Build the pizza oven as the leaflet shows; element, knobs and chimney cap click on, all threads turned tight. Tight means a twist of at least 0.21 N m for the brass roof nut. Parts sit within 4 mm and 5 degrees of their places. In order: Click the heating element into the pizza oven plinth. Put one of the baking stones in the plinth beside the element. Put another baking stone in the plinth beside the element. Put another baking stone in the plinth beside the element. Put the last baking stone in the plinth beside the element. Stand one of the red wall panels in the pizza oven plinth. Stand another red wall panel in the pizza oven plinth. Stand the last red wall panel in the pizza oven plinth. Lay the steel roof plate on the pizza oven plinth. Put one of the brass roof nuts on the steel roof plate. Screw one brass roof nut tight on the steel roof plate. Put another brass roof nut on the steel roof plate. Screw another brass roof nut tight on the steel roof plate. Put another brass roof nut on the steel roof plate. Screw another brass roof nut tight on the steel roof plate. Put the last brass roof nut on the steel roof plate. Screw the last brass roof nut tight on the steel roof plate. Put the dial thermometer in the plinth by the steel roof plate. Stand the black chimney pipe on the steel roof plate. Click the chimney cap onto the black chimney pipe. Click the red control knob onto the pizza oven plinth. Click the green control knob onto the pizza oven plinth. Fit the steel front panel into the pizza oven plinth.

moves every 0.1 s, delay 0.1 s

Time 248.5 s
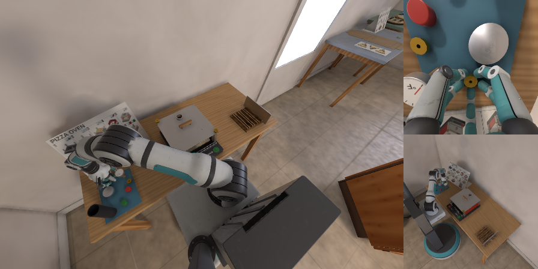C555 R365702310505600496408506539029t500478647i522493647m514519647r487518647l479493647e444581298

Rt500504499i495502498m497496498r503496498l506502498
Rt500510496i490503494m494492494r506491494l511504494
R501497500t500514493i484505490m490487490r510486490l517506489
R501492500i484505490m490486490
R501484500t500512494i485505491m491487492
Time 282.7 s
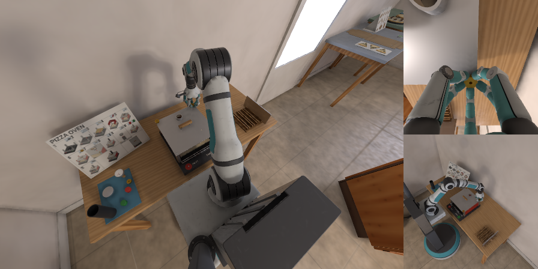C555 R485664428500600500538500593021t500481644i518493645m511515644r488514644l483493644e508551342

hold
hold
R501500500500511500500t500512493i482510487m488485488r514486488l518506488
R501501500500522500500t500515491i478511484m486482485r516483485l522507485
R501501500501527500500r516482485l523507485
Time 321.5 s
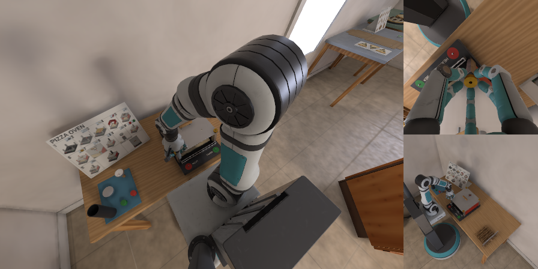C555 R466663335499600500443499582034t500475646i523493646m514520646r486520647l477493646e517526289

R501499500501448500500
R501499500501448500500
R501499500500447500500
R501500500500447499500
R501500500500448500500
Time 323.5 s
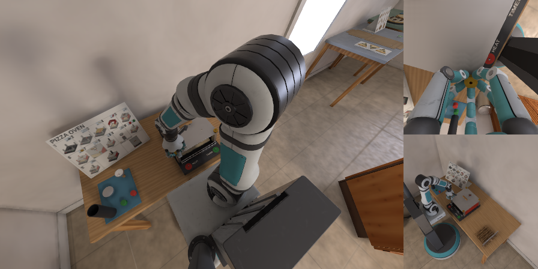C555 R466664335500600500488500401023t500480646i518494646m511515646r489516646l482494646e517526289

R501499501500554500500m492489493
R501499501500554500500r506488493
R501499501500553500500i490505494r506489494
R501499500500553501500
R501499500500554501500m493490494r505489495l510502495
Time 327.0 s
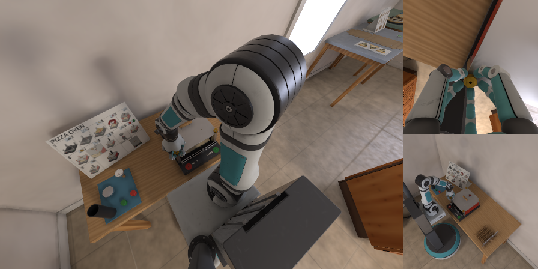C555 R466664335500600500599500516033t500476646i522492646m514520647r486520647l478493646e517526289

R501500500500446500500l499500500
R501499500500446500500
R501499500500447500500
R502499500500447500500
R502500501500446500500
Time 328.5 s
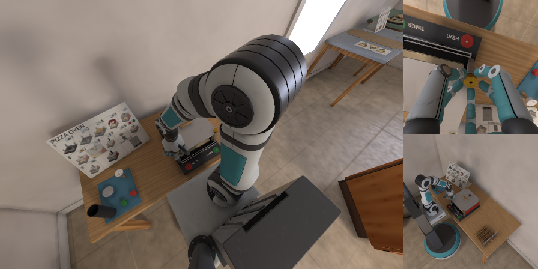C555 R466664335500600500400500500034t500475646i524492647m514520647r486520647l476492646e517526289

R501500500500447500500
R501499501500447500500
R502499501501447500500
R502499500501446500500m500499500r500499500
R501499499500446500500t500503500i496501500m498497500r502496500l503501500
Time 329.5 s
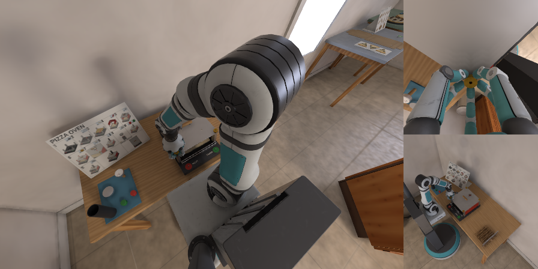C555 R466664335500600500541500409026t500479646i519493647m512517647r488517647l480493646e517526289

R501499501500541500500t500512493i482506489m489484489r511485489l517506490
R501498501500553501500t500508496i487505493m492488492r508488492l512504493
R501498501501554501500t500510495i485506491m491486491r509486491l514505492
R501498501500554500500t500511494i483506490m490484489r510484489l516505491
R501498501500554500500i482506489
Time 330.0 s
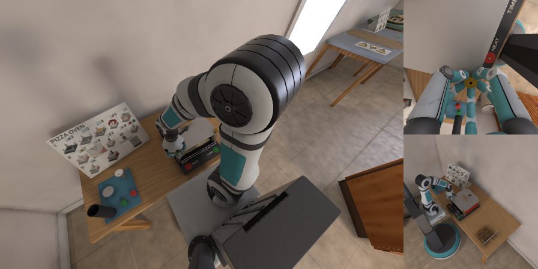C555 R466664335499600500483500401022t500481645i518494645m511516646r490515645l482494645e517526289

R501498501500554500500
R502498500500553500500
R502498500500553501500
R502498500500554501500
R501498500500554500500
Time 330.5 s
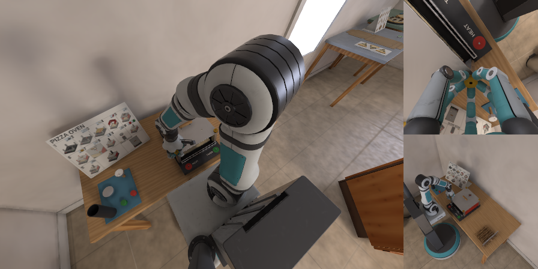C555 R466664335500600500413500452022t500481645i518494645m511516646r490515645l483494645e517526289

R501498500499553500500
R501498500499553500500
R501498500500554500500
R501498500500554500500
R501498500500554501500
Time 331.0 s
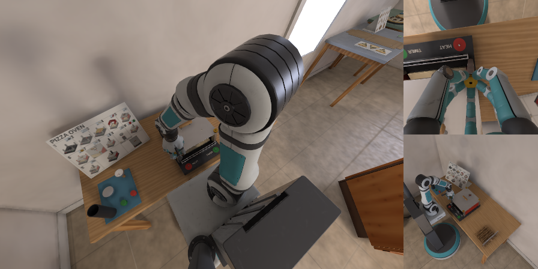C555 R466664335500600500417500556021t500481645i518494645m510516645r490515645l483494645e517526289

R501498500500554501500i482507489m490484489r509484489l516506490
R501498500500553500500
R501498500500553500500
R501498500500554500500
R501498500500554501500
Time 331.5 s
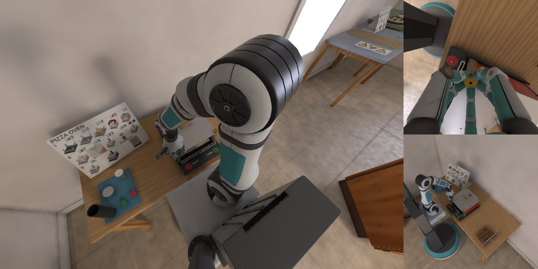C555 R466664335500600500502500600021t500481645i518494645m510516645r490515645l483494645e517526289

R501498500500554501500
R501498500500554500500
R501498501500553500500
R501498501500553501500
R501498501500554501500
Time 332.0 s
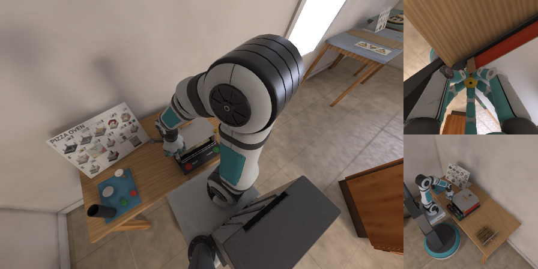C555 R466664335500600500585500553021t500481645i518494645m510516645r490514645l483494645e517526289

R501498501500554500500t500508496i488505493m493488493r506488493l511505494
R501498501500553500500t500502499i496502498m498496498r502496498l503501498
R501498501500550500500t500499500i501500500m500501500r500501500l499500500
R501498501500532500500
Rt500499500i501500500m501500500r500500499
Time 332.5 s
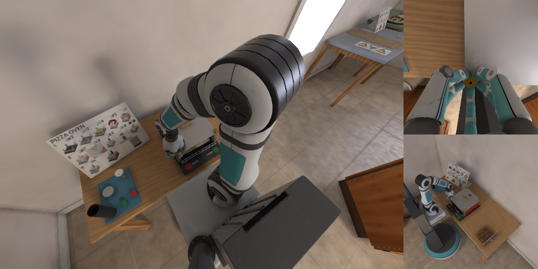C555 R466664335500600500591500459024t500480645i518494646m511517646r489516646l481493645e517526289

Rm501500499r500500499l500499499
R501499500500500500500t500499499i501499500m501501499r499500499l500499499
hold
Rt500499500
R501499500500496500500t500501500i501500500r500499499
R501500500500478500500t500501500r500499500
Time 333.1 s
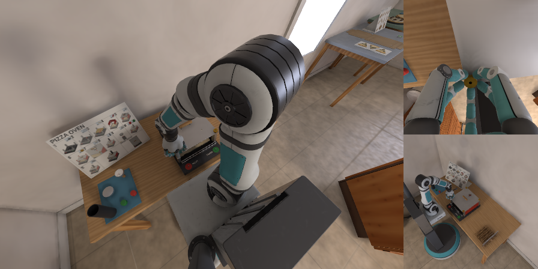C555 R466664335500600500587500450028t500478645i520493646m512518645r488518645l480493645e517526289

R501500500500458500500
R502500500500448500500
R502499500500447500500l500501500
R501499500500447500500
R501500500500446500500
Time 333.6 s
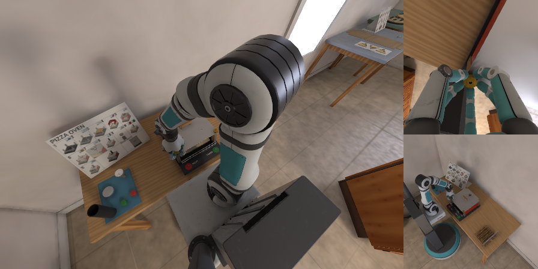C555 R466664335500600500598500519027t500479645i520493646m512518645r487517646l480492645e517526289

R501500500500446500500r501500500
R502499501500447500500
R501499501500447500500
R501499500500446500500
R501499500500446500500
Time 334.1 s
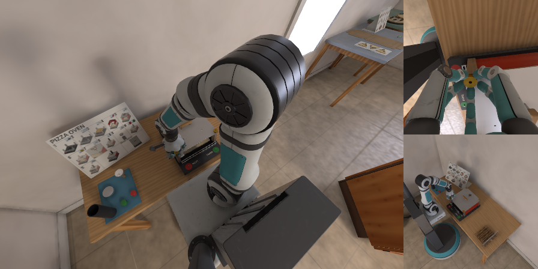C555 R466664335500600501538500593027t500478645i520493646m512518645r488517646l480493645e517526289

R501500500500446500500
R501500500500447500500
R501499500500447500500
R502499501500446500500
R501499501500446500500
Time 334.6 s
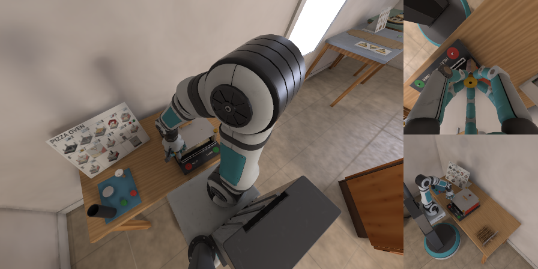C555 R466664335500600500442499582027t500479645i521493646m512518645r488517646l480493645e517526289

R501500500500446500500
R501500500500446500500
R501499500501447500500
R501499500501447500500
R501499500500446500500
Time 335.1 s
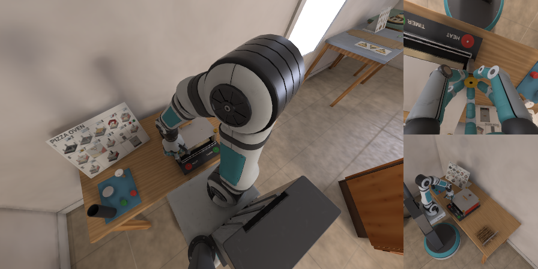C555 R466664335499600500400499496027t500479645i521493646m512518645r488517646l480493645e517526289

R501500500500446500500
R501500500500447500500
R502499500501447500500
R502499500501446500500t500497502i501500501m502501502r499501501l497500502
R501499500500446500500t500501502i498501501m500498502l501501502
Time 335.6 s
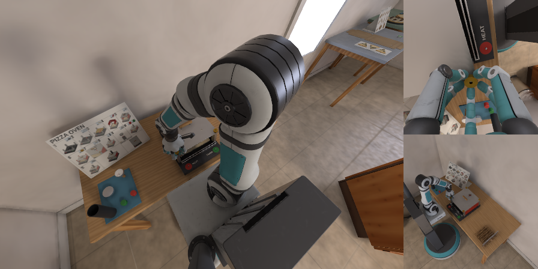C555 R466664335499600500449500414027t500479645i521493646m512518645r488517646l480493645e517526289

R501500500500447500500
R501500501500447500500t500503499i495501498m497496498r503496498l504501498
R501499500501447500500t500501500i499500500m499499500r500499500l501500500
R501499500500474500500t500502499i498500499m498497498r501498499l503501499
R501499500500516500500t500507497i490503496m494490495r506493496l510504496
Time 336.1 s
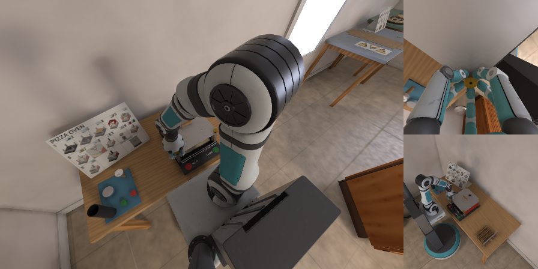C555 R466664335500600500545500410026t500480646i519494646m512517647r488516646l481493646e517526289

R501500501500544500500t500512494i483505490m489484490r510487491l517506490
R501500500500553500500t500513494i482506490m488484490r510486491l518505490
R501499500500554501500t500512494i483506490m487484489r509486491l518505490
R501499500500554501500t500511494i484506491m488486490l516505491
R501499501500554500500t500510495i485505492m489487491r507488493l514505492
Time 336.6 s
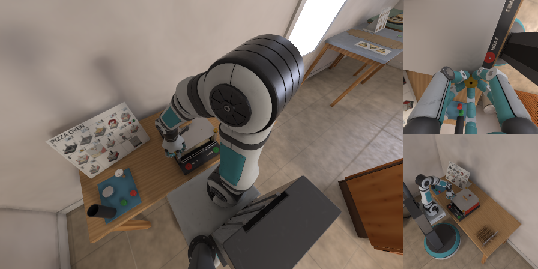C555 R466664335500600500480500402022t500482646i517495646m512516646r489515645l483494646e517526289

R501499501499554500500t500509495i487504493m490488492r507490494l513504493
R501499500500554500500i488504493m491489492r506490494l512504493
R501499500500554500500t500508496i488504494m491489493r506491495l511504494
R501500501500554501500t500507496i489504494m492490493
R501500501500554501500r506492495
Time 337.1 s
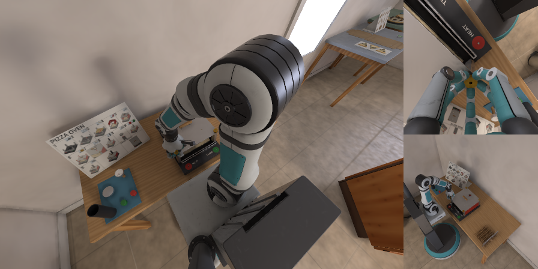C555 R466664335500600501411500455022t500481646i518495646m511516646r489515645l482494646e517526289

R501499501500553500500
R501500501500553500500t500508496m491489493r506491494
R501500501500554501500t500509495i486505492m490488491r507489493l513504492
R501500501500554501500t500510495m489487491l514505492
R501500501499554500500i485505491r507489493
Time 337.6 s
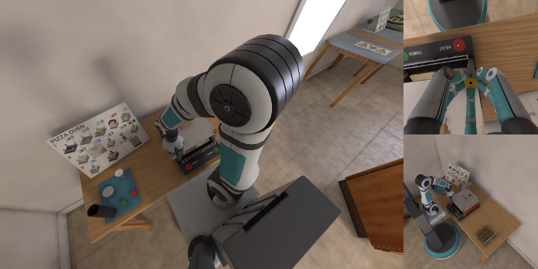C555 R466664335500600501419499559022t500481646i518495646m512516646r489515645l482494646e517526289

R501500501499553500500t500511495i484505491r508488493l515505492
R501500501500540500500m488486490r508488492
R501500501501519501500
Rt500510494i485505491m489487491r507489493
R501500501500500500500t500510495i487505493m490488493r507490494l513505493
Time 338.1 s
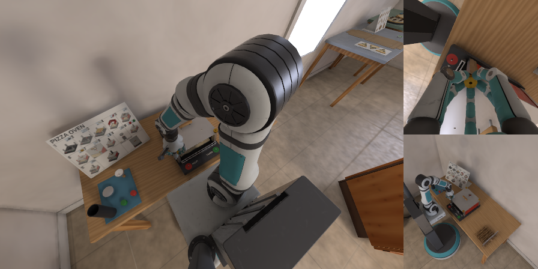C555 R466664335500600500483500598022t500481646i517494646m511516646r489515645l482493646e517526289

Rt500509495m491489493r506491494l512505493
Rl513505493
R501500501500506500500t500515491i479507487m486482486r511484488l521508487
R501501501500517500500t500519488i474509482m483478481r514480484l525510482
R501501501500525500500l526510482
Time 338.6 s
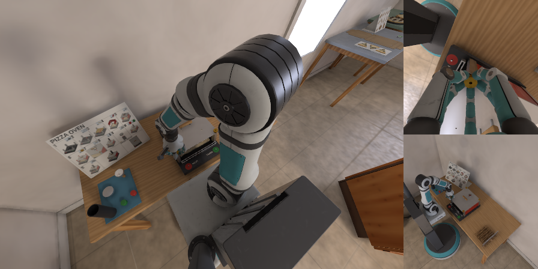C555 R466664335500600500487500599022t500481646i517495646m511516646r489515645l483493646e516526289

R501501501500527501500r514480484
R501501501500528501500m483478482
R501500501500528500500
R501500501500527500500
R501501501500527500500
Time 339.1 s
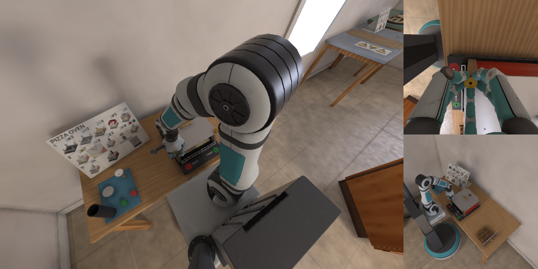C555 R465664335499600500535500594021t500482645i517495645m511515646r489514645l483493645e516526290

R501500501500528500500
R501500501500528500500
R501501501500528500500r511478485l525507483
R501500501500528500500i476513482m482479482r509476485l526504483
R502500500500523500500i478515483m481481483l528500483
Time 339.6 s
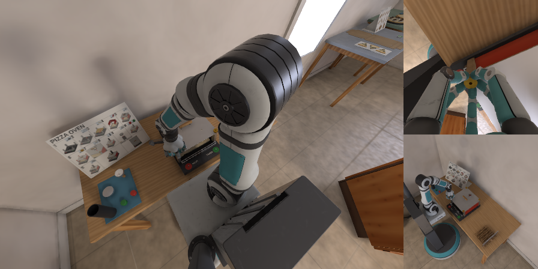C555 R465664335500600500577500564020t500482645i515491645m512513645r493517644l482498645e516526290

R502500500500515500500i479518483m479483483r506474484l529498482
R502500500500511500500i480519483m478484483r504473484l529496482
R501500500500510500500i480520483l530495482
R501500500500510500500i481521483m477485483r503472484l530494482
R501500500500510500500i481522483r502472484l530493482
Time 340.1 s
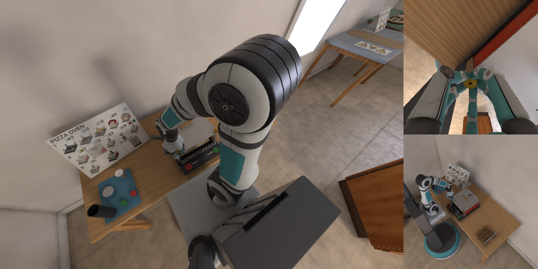C555 R466665335500600500592500540020t500482645i514490645m513512645r494517644l482499645e516526289

R501500500500510500500
R501500500500510500500i481523482r502471484
R501500500500510501500
R501500500500510501500i482524482m478485483r501470483
R501499500500499500500
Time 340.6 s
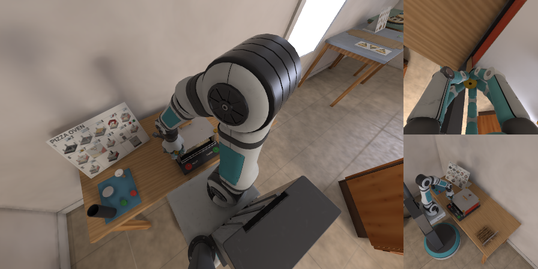C555 R466665335500600500597500524020t500482645i514491645m511513645r493517645l482495646e516526289

Rt501518489i482525482r500469483l531496481
hold
R501500499500501500500i480521482m481483483l531500480
hold
Rt500514492i482513486m487486488r505476486l523504486
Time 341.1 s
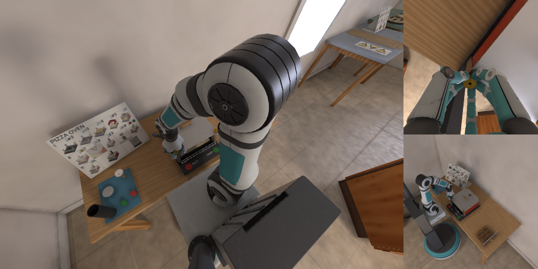C555 R465664335500600500596500527020t500482645i516495645m508515645r490516645l482491646e516526289

R501499499500499500500t500505498i494505497m495495497r502492497l509501496
R501498499500497500500t500499500i501500500m500501500r499500500l500499500
R501498499500498500500r499500500l500499500
Rt500499499m500500499r499500499l500499499
Ri501501499m500500499l500499499
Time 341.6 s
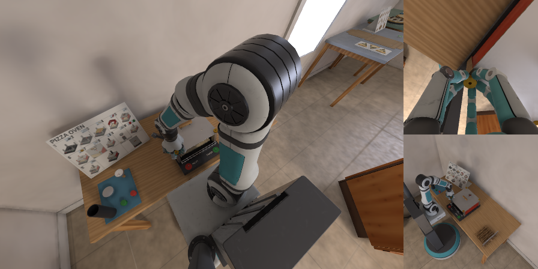C555 R465664335500600500595500530024t500480646i517493646m510517646r490518646l480491647e516526289

Rt500497499i502500499m501502499r498501499l497499499
Rt500493500i508498500m504505500r495504500l493499500
Rt500493502i509498501m506506501r493505501l494500501
R502498500i507498501m505504501r495503501
R502491500i503499501r498501501
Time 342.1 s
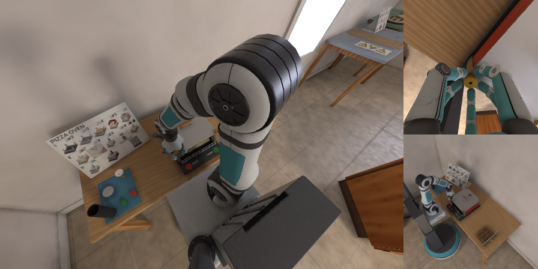C555 R465664335500600500595500530037t500473646i525492646m514522646r485522646l475490646e516526289

R501484500l499501500
R501480500
R501481500
R502489501
R501496501
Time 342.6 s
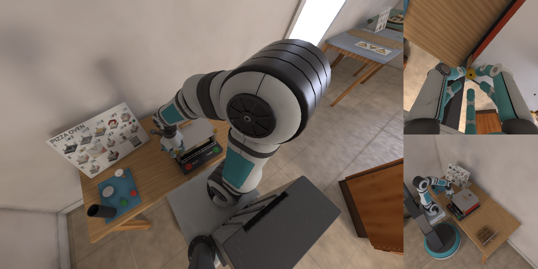C555 R465656335500600500595500530040t500472647i527491646m516522646r484522646l474491647e522525285

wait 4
R501500500
hold
hold
hold
Rt500497501i504499502m502503502r498503502l495498502
Rt500482505i517495505m511515505r489515505l481494505
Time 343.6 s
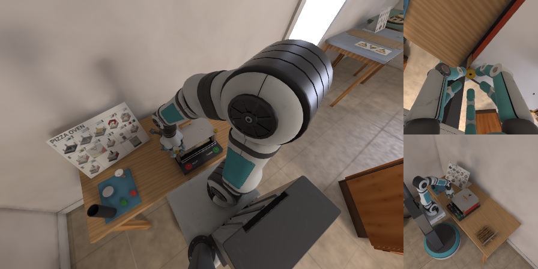C555 R465656335500600500595500530040t500472647i527491646m516522646r484523646l474491647e522525284

Rt500464505i555482501m524532505r476532505l442481500
Rt500446499i575476486m531542500r471540500l424475485
Rt500457496i560480484m528537496r473537496l435479479
Rt500473494m517523494r483524494
Rt500489497i513496492l486495489
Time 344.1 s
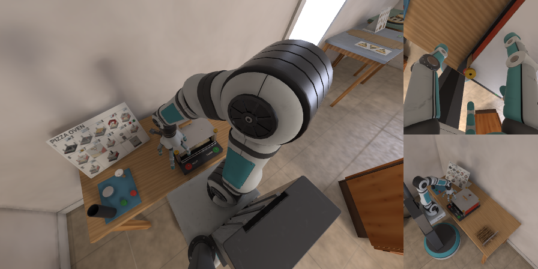C555 R465656335500600500595500530149t500417649i599468640m548566649r452566650l397466637e522525284

Ri511496491l494498494
hold
hold
R501493501i504499496
R500485500500499501500t500502500i503499497m499498500r501498500
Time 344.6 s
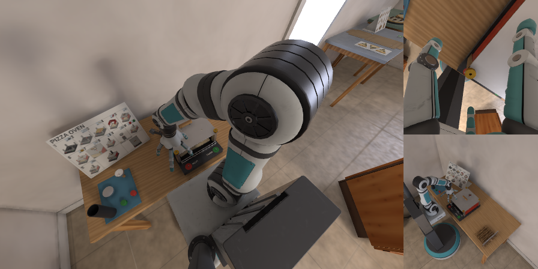C555 R466656335500600500595500530158t500410647i610464632m553572646r447573646l388463629e522525284

R492475498500494501500t500506500m496495500r503495500
R482470495500488500500t500509500m495493500r505493500
R468479492500478500500t500510500m494492500r506492500
R458494490500469500500t500510500m494492500r506492500
R453506489500462500500t500508500m494491500r506491500
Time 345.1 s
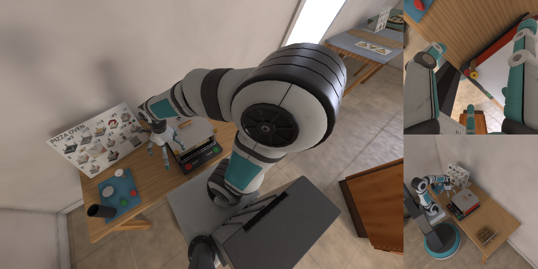C555 R457645333500600500588500547146t500419647i611464631m547565647r452566647l387463629e525525282

R452512489500458500500t500506500m493491500r507491500
R454513489500457500500t500505500m493491500r507491500
R456513489500456501500t500506500m493491500r507491500
R458512489500456501500t500507500m493491500r507491500
R459512490500456501500t500508500m493490500r507490500
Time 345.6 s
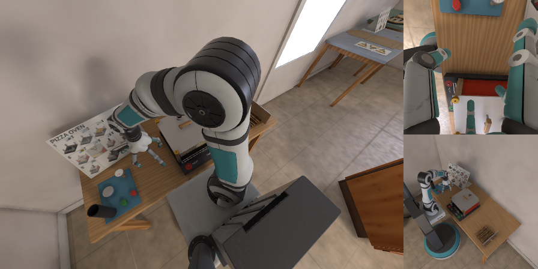C555 R430651326501600501522499597114t500431647i611464631m537551647r463551647l387463629e506528291

R459512490499456501500t500508500m493490500r507490500
R458512490499456501500t500508500m493490500r507490500
R457512489500456501500t500508500m493490500r507491500
R456512488500457501500t500508500m493490500r507490500
R453513488500457501500t500509500i502500498m497496500r503496500
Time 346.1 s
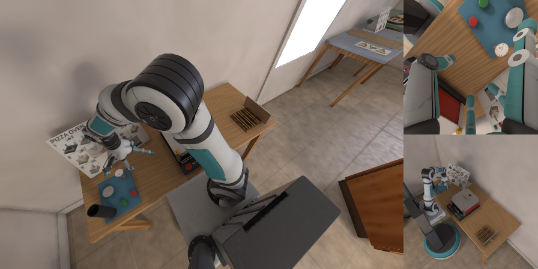C555 R406658321500600500443500583083t500443647i611464631m527537647r473537647l387463629e487534295

R451515488500457501500t500510500m497496500r503496500
R454519488500463501500t500511500r502497500
R461523489500472500500t500511500
R476523494500484501500t500504499m498497499r502497499l500500501
R490521497500494501500t500510497i501500499m494492497r506492497l502501502
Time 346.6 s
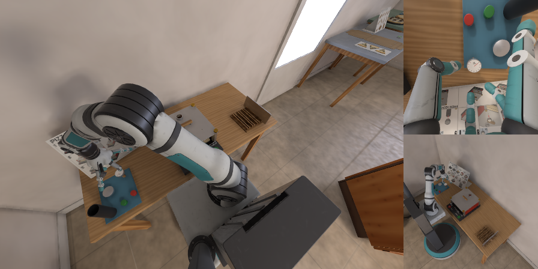C555 R382668315501600500405501531064t500459647i610465632m523531647r477531647l387463629e467548296

R499512500500499501500t500503500i503499497m500499500r500499500l500500501
R502504500t500507498i502499498m498497499r503496499l502501502
Rt500499501i504498496m503504501r497503501l499500499
Rm502503501r498503501
hold
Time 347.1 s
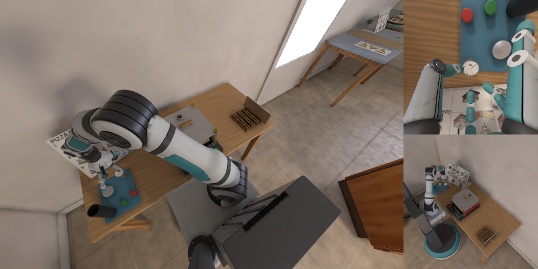C555 R381673315500600500404500529055t500464646i610464632m521528646r479528646l388464630e463552297

R501499500i504499497
hold
Rt500499500i502500498
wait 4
R502498499
hold
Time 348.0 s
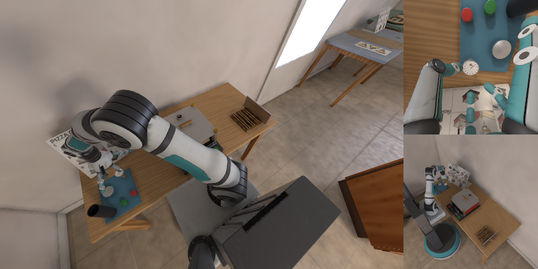C555 R381673315500600500404500529060t500462646i613464629m522530647r478531647l387464629e463552297

hold
hold
R501503500
R501510500
R501520500
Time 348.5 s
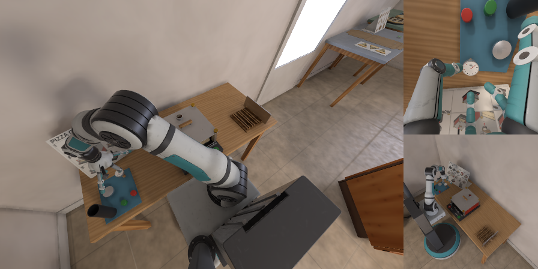C555 R381674315500600500404500529060t500462646i613464629m522530647r478531647l387464629e463552297

R502526500
R502527500
R501522499t500501500m499499500r501499500
R501516499t500505500m497496500r503496500
R502510500t500508500m495493500r505493500
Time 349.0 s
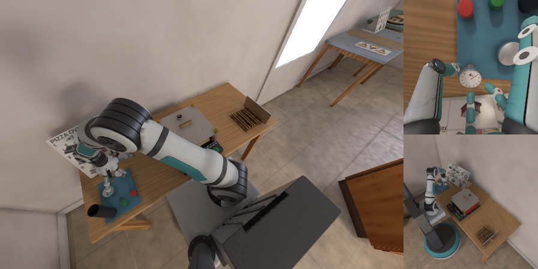C555 R381687315500600500404500529059t500462646i613464629m522530647r478530647l387464629e458558298

R501504500t500504500m497496500r503496500
R501501500t500504500m497496500r503496500
Rt500501500m499499500r501499500
Rt500506498i498500502m497496498r503495498l502500502
R502497500t500514494i494502505m493490495r507490495l504501504
R502493500t500521490m489485491r511485491l506502505
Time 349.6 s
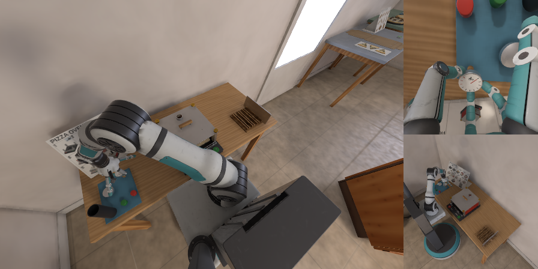C555 R381690315500600500404500529044t500470646i613464629m518524646r482524646l388464630e456560298

R501485499i494502505m489485492l506502505
R501472499i494502505r511485492l506502505
R502461500i494502505l506502505
R506455502i494502504l506502504
R512454505i494502504l506502504
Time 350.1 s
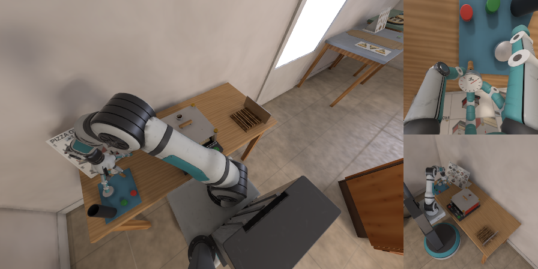C555 R381677315499600500404499529041t500471646i603467638m517523646r483523646l397466637e461554297

R524463512i493502504l506502504
R537475519i493502504l507502504
R547482524i493502504l507502504
R552484526i494502503
R553484526i495502502l505502502
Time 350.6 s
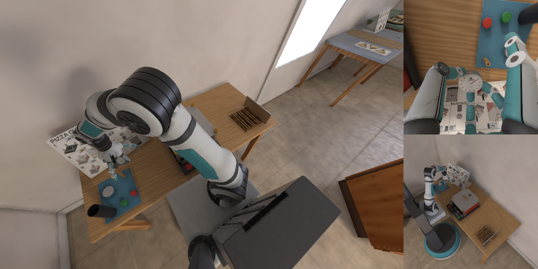C555 R399661324499600500404499529041t500471646i593470643m517523646r483523646l406469643e477541298

R553485526
R553485527
R553485527
R553484527
R554484527
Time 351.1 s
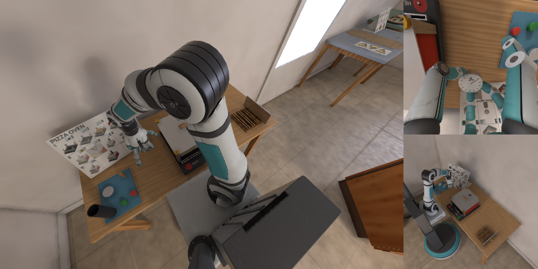C555 R427654338499600500404499529041t500471646i589471645m517523646r483523646l411471645e497531298

R554485527
R553485527
R553485527
R554486527
R554486528
